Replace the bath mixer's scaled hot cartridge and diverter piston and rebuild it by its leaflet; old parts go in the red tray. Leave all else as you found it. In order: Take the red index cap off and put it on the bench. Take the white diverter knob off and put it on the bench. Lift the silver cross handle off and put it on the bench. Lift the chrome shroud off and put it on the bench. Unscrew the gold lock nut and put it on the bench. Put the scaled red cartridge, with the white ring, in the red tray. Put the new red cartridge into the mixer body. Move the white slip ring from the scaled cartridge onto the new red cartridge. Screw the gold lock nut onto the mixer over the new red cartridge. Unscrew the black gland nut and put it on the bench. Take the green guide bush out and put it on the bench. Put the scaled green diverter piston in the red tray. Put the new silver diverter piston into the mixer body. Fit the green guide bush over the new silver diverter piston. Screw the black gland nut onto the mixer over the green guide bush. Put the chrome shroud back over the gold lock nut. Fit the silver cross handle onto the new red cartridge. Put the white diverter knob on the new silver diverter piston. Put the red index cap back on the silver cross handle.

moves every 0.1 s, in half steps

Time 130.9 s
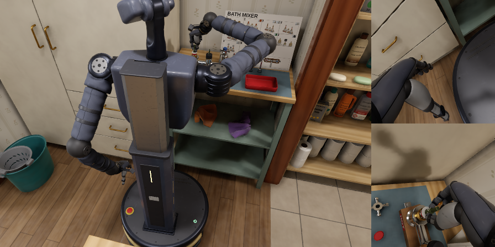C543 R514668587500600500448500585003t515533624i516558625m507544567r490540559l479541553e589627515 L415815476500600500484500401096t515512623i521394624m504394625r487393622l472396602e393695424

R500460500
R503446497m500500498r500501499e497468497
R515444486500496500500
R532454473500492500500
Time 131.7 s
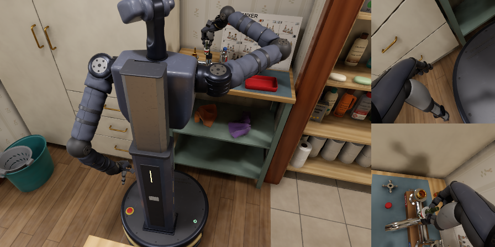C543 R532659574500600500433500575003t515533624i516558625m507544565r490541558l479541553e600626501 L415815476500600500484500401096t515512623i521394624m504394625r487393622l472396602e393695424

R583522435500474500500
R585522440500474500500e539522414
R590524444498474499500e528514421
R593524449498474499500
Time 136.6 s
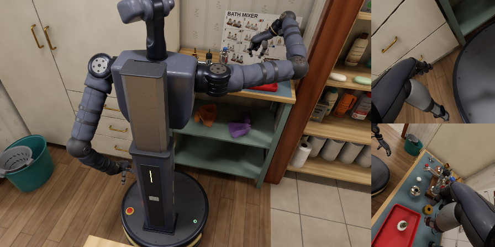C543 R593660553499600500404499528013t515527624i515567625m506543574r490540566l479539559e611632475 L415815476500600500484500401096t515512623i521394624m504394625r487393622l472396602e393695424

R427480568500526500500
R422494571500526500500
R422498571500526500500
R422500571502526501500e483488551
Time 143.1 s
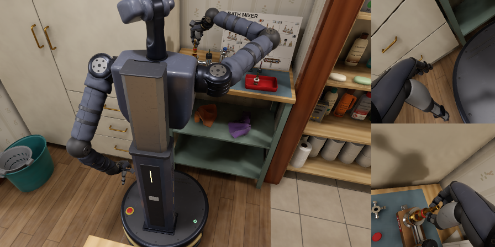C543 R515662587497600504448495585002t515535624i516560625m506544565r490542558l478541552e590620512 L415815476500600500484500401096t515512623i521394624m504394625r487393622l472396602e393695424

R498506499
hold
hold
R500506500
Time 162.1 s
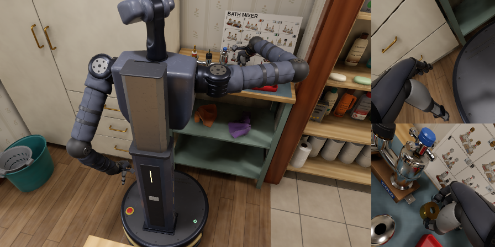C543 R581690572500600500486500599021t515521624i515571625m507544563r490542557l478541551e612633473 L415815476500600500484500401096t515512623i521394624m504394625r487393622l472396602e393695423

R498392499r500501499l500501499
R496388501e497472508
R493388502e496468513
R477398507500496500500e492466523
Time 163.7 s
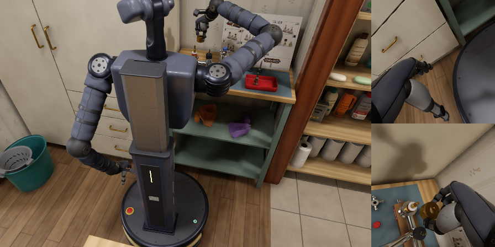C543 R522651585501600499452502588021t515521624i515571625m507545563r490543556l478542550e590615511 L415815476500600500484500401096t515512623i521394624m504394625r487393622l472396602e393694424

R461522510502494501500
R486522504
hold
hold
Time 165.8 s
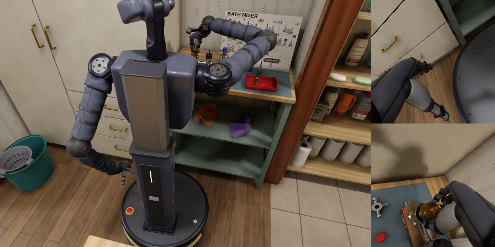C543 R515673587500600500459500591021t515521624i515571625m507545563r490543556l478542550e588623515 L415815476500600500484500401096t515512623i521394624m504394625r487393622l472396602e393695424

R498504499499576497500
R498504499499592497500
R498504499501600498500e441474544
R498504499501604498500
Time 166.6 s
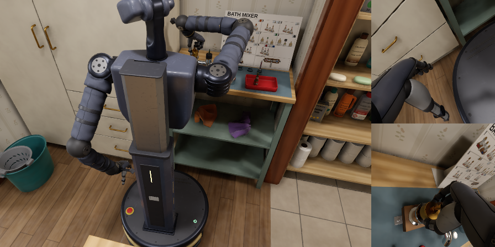C543 R515673587500600500577501564021t514521624i515571625m507545563r490543556l478542550e565616530 L415815476500600500484500401096t515512623i521394624m504394625r487393622l472396602e393695424

R498502499501542498500t501506499i501494499
R496500499t500499500i500501500
R498500499t500498500i500502500
R498500499500498500500t500496500i500502500
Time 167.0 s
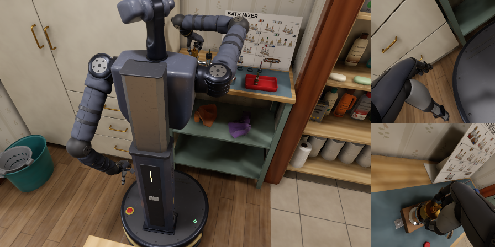C543 R514673587500600500587500549024t514520624i515574626m507545563r490543556l478542550e560615532 L415815476500600500484500401096t515512623i521394624m504394625r487393622l472396602e393695424

R498498499500476500500t500496500i500503500
R500498500500450500500e539488479
R500498500500424500500
R500500500500404500500
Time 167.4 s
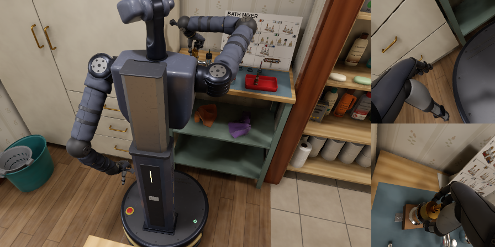C543 R514673587500600500558500581029t514516624i515577626m507545563r490543556l478542550e567614528 L415815476500600500484500401096t515512623i521394624m504394625r487393622l472396602e393695424

R500500500500396500500e584514450
R500500500500394500500
R500500500500398500500
R499500502499404502500e549514460
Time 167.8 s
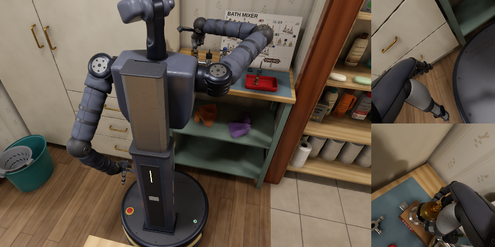C543 R514673586500600500486500599029t514516624i515577626m507545563r490543556l478542550e584618518 L415815476500600500484500401096t515512623i521394624m504394625r487393622l472396602e393695424

R499500502500410500500
R497498501500414500500
R498500499500418500500
R497500501502418501500
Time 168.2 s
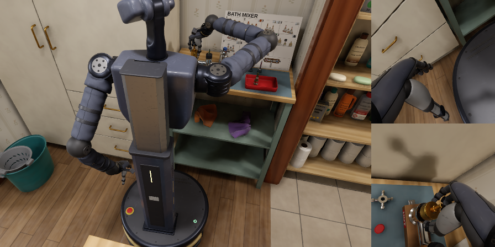C543 R514673587500600500431500572029t514516624i515577626m507545563r490543556l478542550e589623515 L415815476500600500484500401096t515512623i521394624m504394625r487393622l472396602e393695424

R497500501502418501500e488574523
R498500499500412500500e471580537
R501504498498402499500
R500502500501396498500
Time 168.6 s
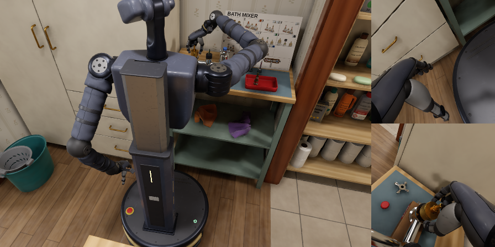C543 R514673587500600499402500522029t514516624i515577626m507545563r490543556l478542550e583636521 L415815476500600500484500401096t515512623i521394624m504394625r487393622l472396602e393695424

R498500499503394499500
R498500499500400500500t501506500i500494500m500499512r500498510l501497509
R500500500500416500500e422484546
R501498498501442498500t501505500i500494500r500499508
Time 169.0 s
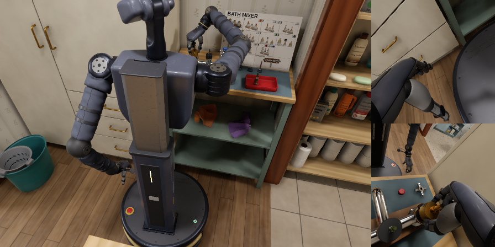C543 R514673587498600500415498448023t515519624i515572626m507543574r490540565l479539559e566637532 L415815476500600500484500401096t515512623i521394624m504394625r487393622l472396602e393695424

R501498498501472496500t501500500
Rt501507499i501493498m499500499r499500500
Rt500515497i501487496m500500497r500500497l500500498
R502500501501514498500t500521495i502482495l501500497
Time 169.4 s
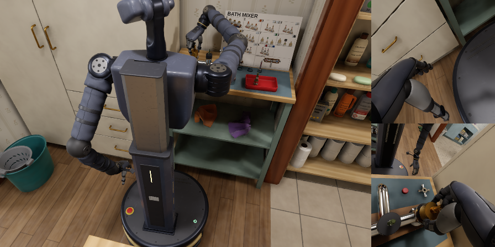C543 R514673587500600500418500443022t515520624i515570625m506544572r490540564l479539558e562635534 L415815476500600500484500401096t515512623i521394624m504394625r487393622l472396602e393695424

R502498501501538498500m500500497r500500497
R502498501500564500500t501519496m500500497r500500497l501501497
R502498501500588500500i503482495m500500497r500500497e582506451
R502498501502602501500m500500497r500500497l500500498
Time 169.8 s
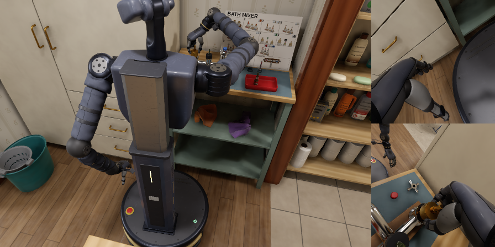C543 R514673587501600499400501492021t514521624i516570625m507544569r490540561l479540555e574637528 L415815476500600500484500401096t515512623i521394624m504394625r487393622l472396602e393695424

R500498500502606501500m500500497r500501497l500500498
R501498498502604501500e562476447
R501498498502598501500m500500497r500501498l500501498
R501498498502592501500
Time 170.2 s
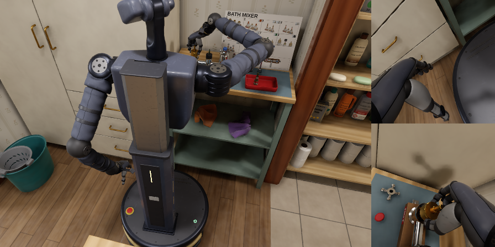C543 R514673587501600500416501555021t513521624i516570625m507544566r490541558l479540553e588633517 L415815476500600500484500401096t515512623i521394624m504394625r487393622l472396602e393695424

R501498498500588500500
R501498498500586500500t504518496m500501498r500501498l500501499
R499498497500588500500
R499498497501592498500
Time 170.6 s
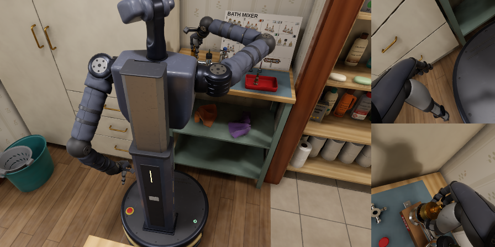C543 R514673587499600499474501597021t513521624i516571625m506545563r490542556l478541551e588627516 L415815476500600500484500401096t515512623i521394624m504394625r487393622l472396602e393695424

R499498497501598498500
R499498497501604498500
R498498499501606498500
R498498499499608497500t504517496i501481495r499501500e416486556
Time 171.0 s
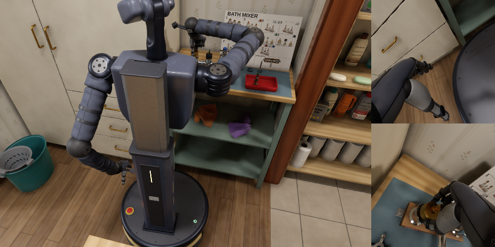C543 R515673587498600500548501588021t514521624i516571625m506545563r490542556l478541551e577624525 L415815476500600500484500401096t515512623i521394624m504394625r487393622l472396602e393695424

R496498499499602497500e414480549
R496498499499584496500e421462535
R497498497499560497500t503511498i502488498e439454520
R499498497499532497500t500502500i501498500
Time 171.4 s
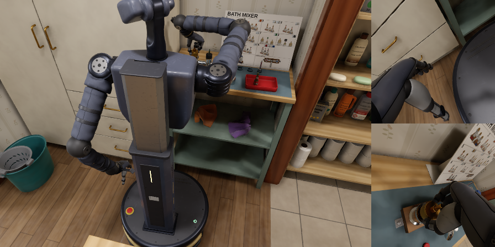C543 R514673587499600500585500553021t515522624i515572625m506545563r490543556l478541551e562617532 L415815476500600500484500401096t515512623i521394624m504394625r487393622l472396602e393695424

R498498499t500498500i501501500e482480503
Rt499497500i500502500
Rt500496500i500502500
Ri500502500
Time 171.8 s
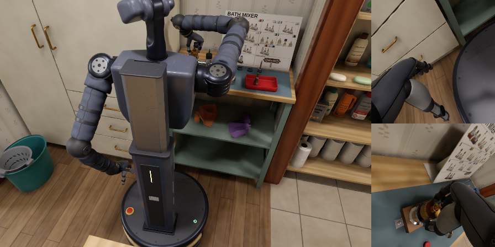C543 R514673587500600500587500549026t514518624i515575626m506545563r490543556l478541551e560615532 L415815476500600500484500401096t515512623i521394624m504394625r487393622l472396602e393695424

hold
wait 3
R500500500500474500500
R500500500500444500500
R502500501500420500500
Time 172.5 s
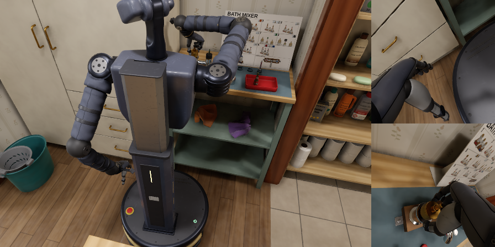C543 R514673587500600500576500565028t514517624i515576626m506545563r490543556l478541551e564615530 L415815476500600500484500401096t515512623i521394624m504394625r487393622l472396602e393695424

R500500500500404500500e578504456
R500500500499396502500
R500500500500394500500e577516447
R500500500500398500500
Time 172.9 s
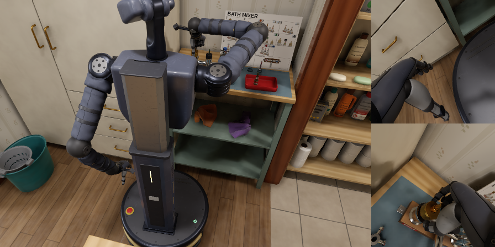C543 R514673587500600500512500599028t514517624i515576626m506545563r490543556l478541551e581617520 L415815476500600500484500401096t515512623i521394624m504394625r487393622l472396602e393695424

R500500500500404500500e547514461
R497500501499410502500
R497498501502414501500
R499500502502418501500
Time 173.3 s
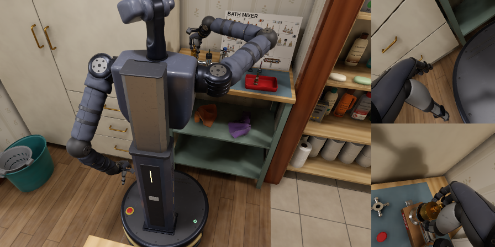C543 R514673587500600500447500585028t514517624i515576626m506545563r490543556l478541551e589622515 L415815476500600500484500401096t515512623i521394624m504394625r487393622l472396602e393695424

R499500502500418500500e499546510
R498500499500418500500m500500501e485570525
R498502499500412500500e472572535
R501504498500402500500
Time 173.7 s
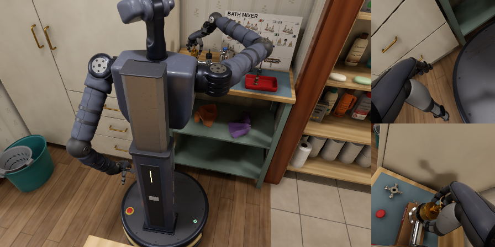C543 R514673587500600500408500538028t514517624i515576626m506545563r490543556l478541551e586634519 L415815476500600500484500401096t515512623i521394624m504394625r487393622l472396602e393695424

R500502500501394498500
R498500499501392498500
R498498499500402500500t501505500i500495500m500499511r500497510l501498509
R498498499500420500500
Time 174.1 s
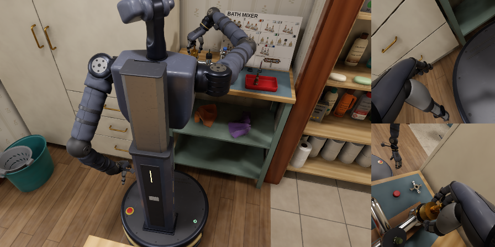C543 R514673587499600500407499464026t514518624i515575626m506544567r490541559l479540553e570638530 L415815476500600500484500401096t515512623i521394624m504394625r487393622l472396602e393695424

R501500498501446498500t501505500i500494500
R501500498501474496500t500499500i500494500
Rt499501500i500498500
R502500501501500498500t499509498i501492498m500500499r500500499l500500499
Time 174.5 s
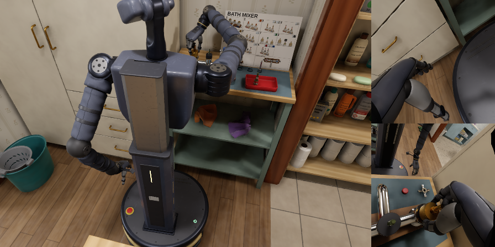C543 R514673587499600500419499442024t516518625i515571626m506544574r490540566l479539560e562637534 L415815476500600500484500401096t515512623i521394624m504394625r487393622l472396602e393695424

R502500501501516498500t500517497i502486496m500500497r500500497l500500497e519492494
R502500501500540500500t501521496i503481495l501500497
R502500501500566500500t501519496i502482495m500500497r500500497
R502500501500590500500t502517497i501484496m500500497r500500497l501501498
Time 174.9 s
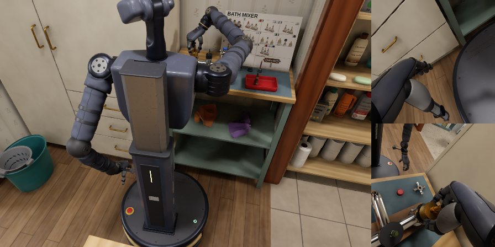C543 R514673587500600500406500466021t514520624i516570625m506544571r490540563l479539557e570637530 L415815476500600500484500401096t515512623i521394624m504394625r487393622l472396602e393695424

R502500501500604500500t503519496i502482495m500500497l500500498e587498441
R502498501502608501500i502481495m500500497r500500497l500500498
R503498499502602501500m500500497r500501497l500500498
R501500498502596501500m500500497l500501498
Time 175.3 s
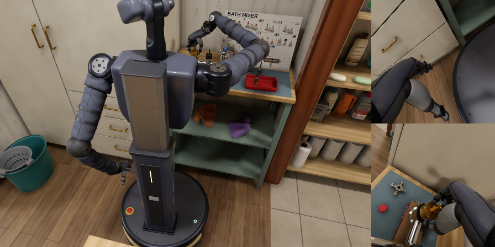C543 R514673587501600499405501532021t514521624i515570625m507544568r490540560l479540555e586635519 L415815476500600500484500401096t515512623i521394624m504394625r487393622l472396602e393695424

R501500498502592501500
R501498498502588501500m500500497r500501498l500501498
R501498498500586500500
R499500497500590500500
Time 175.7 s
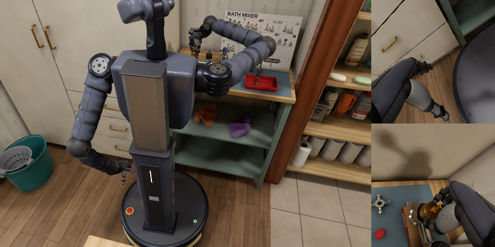C543 R514673587500600499452500588021t515521624i515571626m506544564r490541557l478541552e589629516 L415815476500600500484500401096t515512623i521394624m504394625r487393622l472396602e393695424

R499500497501596498500t503518496m500501498r500501499l500501499
R499498497501602498500
R499498497501606498500
R498498499501608498500e422482556
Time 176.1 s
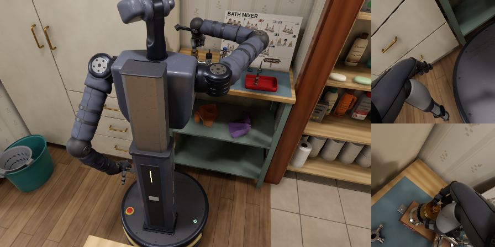C543 R514673587499600500524501597021t515521624i514571626m506545562r490542556l478542551e580626523 L415815476500600500484500401096t515512623i521394624m504394625r487393622l472396602e393695424

R498498499499608497500
R497498497499598497500e417480546
R497498497499582497500e427458530
R496498499499556497500t501509498i501490498e444454517
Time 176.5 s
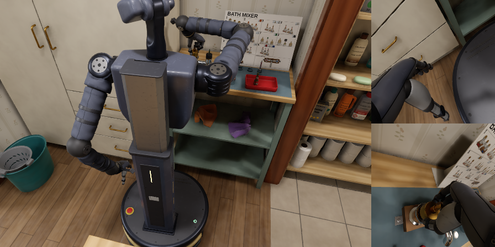C543 R515673587499600500577501564021t515521624i514571626m506545562r490542556l478542551e564620531 L415815476500600500484500401096t515512623i521394624m504394625r487393622l472396602e393695424

R496498499499526497500t500499500i500499500e468468506
Rt500498500i500501500
R498500499t500497500i500502500
Rt500496500i500502500
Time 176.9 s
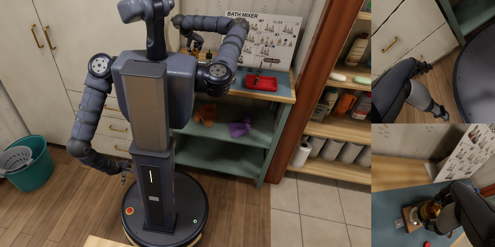C543 R514673587500600500587500549025t515519624i514574626m506545562r490542556l478542551e560616532 L415815476500600500484500401096t515512623i521394624m504394625r487393622l472396602e393695424

Ri500504500m500500502r500499502l500499501
Ri501504499m500497505r500497503l501498505
Ri501502499m500499508r500499506l500499503
Ri501500500m500498509r500500504l501498503
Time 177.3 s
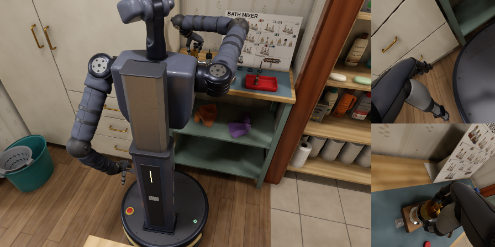C543 R514673587500600500587500549029t515516624i515578625m506543567r490540560l478540555e560616532 L415815476500600500484500401096t515512623i521394624m504394625r487393622l472396602e393695424

Rm500501511r500499503l501498503
Ri500499500r500500502
Rm499502506r500500502
R500500500500486500500r500500502l500500502e509486492
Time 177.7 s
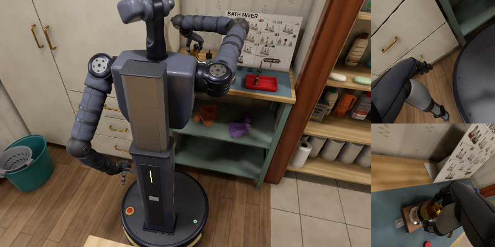C543 R514673587500600500587500549029t515516624i515577625m506544578r490540563l479538557e560616532 L415815476500600500484500401096t515512623i521394624m504394625r487393622l472396602e393695424

R500500500500460500500m500501501r500500502
R500498500500434500500t500501500m500502500
R502500501500412500500m500500499l500501501
R502500501499398502500m500500498r500500501
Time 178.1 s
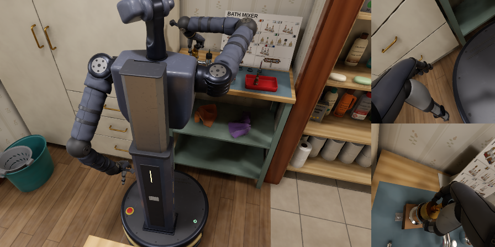C543 R514673587501600500557500582029t515517624i515577625m506545579r490540565l479539559e570615527 L415815476500600500484500401096t515512623i521394624m504394625r487393622l472396602e393695424

R500500500499394502500m500499498
R500498500502396501500m500500499e572518448
R498500499502400501500m500500499
R498500499499404502500m500500498
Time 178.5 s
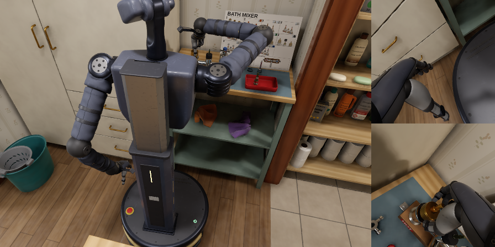C543 R514673587501600500484500599029t515517624i515577625m506545577r490540566l478539560e585619517 L415815476500600500484500401096t515512623i521394624m504394625r487393622l472396602e393695424

R500500500499410502500
R500500500502416501500m500499498
R500500500502418501500m500499498
R500498500500416500500e490554518
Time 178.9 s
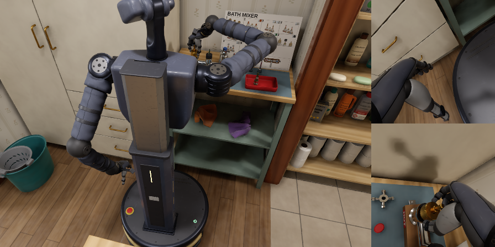C543 R514673587500600500428500570028t515517624i515577625m506544575r490540566l478539560e589627515 L415815476500600500484500401096t515512623i521394624m504394625r487393622l472396602e393695424

R500500500500412500500e475568532
R500502500500404500500
R500502500500396500500
R500500500501392498500
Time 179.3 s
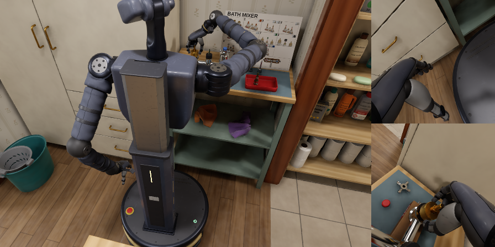C543 R514673587500600500400500507028t515517624i515577625m506544574r490540566l478539560e580637523 L415815476500600500484500401096t515512623i521394624m504394625r487393622l472396602e393695424

R498500499501398498500t500505500i500496500
R498500499500414500500
R500500500500436500500t500505500i500496500
R500498500501466498500t500499500i500496500m500500501
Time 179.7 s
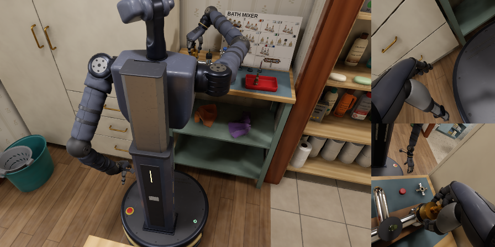C543 R514673587498600499416498446024t515519625i515573625m506543574r490540566l478539560e564637533 L415815476500600500484500401096t515512623i521394624m504394625r487393622l472396602e393695424

R500498500i500496500
Ri500496500
Rt500507499
R502500501501500498500t501515498i501490498m500500497r500500497l501500498
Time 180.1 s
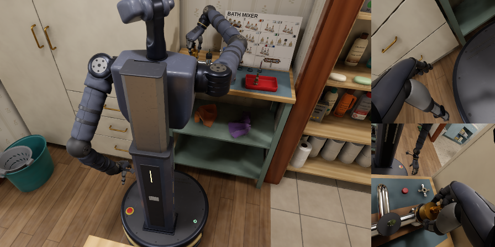C543 R514673587499600500418499442023t516519624i515571626m506543574r490540566l478539560e562637534 L415815476500600500484500401096t515512623i521394624m504394625r487393622l472396602e393695424

Rt500515497i501488497
R500500500500518500500t500514497i501486496m500500497r500500497l501500497e520498492
R500500500500544500500t500514497i502485496m500500497r500500497
R502500501500572500500t501515497i502486497m500500497r500500497l501500497
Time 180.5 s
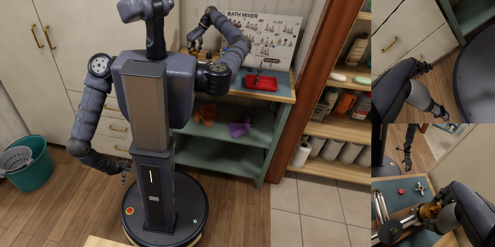C543 R514673587500600500408500461021t515520624i516570625m506543570r490540562l479539556e567637532 L415815476500600500484500401096t515512623i521394624m504394625r487393622l472396602e393694424

R502500501500594500500t501516497i502485497m500500497r500500497e588504445
R502500501500604500500t502518496i502483496m500500497r500500497l500500498
R501500498502608501500t502519496i501481495m500500497r500501497l500500498
R501500498502602501500t503519496i502481495m500500497l500500498e559476448
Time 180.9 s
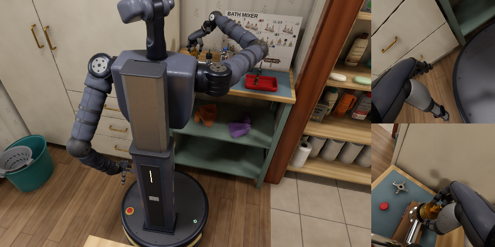C543 R514673587501600500407501536021t514521624i515571625m506544566r491540558l479539553e584637521 L415815476500600500484500401096t515512623i521394624m504394625r487393622l472396602e393695424

R501500498502594501500m500500497l500501498
R500500500500590500500i503482495r499501499
R501500498500588500500m500501498r499501499l500501499
R499500497500586500500
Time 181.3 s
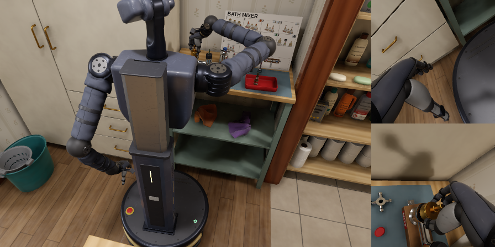C543 R514673587500600499448500585021t514522624i516571625m506544563r490541557l479541552e589630515 L415815476500600500484500401096t515512623i521394624m504394625r487393622l472396602e393694424

R499500497500592500500
R498500499501598498500t505518496r500502499l500501499
R498500499501602498500
R498500499501606498500
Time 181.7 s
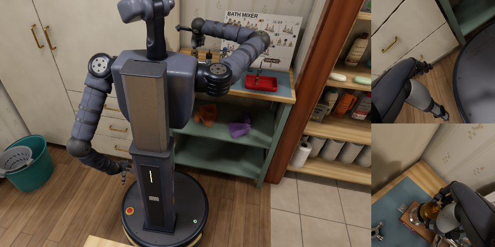C543 R514674587499600500518500598021t514522624i516571625m506545563r490543556l478542551e583626521 L415815476500600500484500401096t515512623i521394624m504394625r487393622l472396602e393694424

R498500499499608497500
R498498499499608497500e412486555
R496498499499596497500e418472542
R496498499499576497500t504516497i501483496e429460529
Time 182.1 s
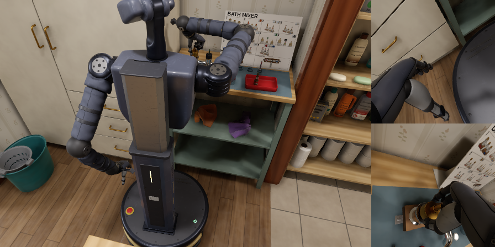C543 R515674587499600500579501561021t515522624i516571625m506545563r490543556l478542551e567623530 L415815476500600500484500401096t515512623i521394624m504394625r487393622l472396602e393695424

R496500499499548497500t501507499i500492499e448460516
R498500499499522497500t500499500i501500500
Rt500498500i501501500e489484501
Rt500497500i500502500
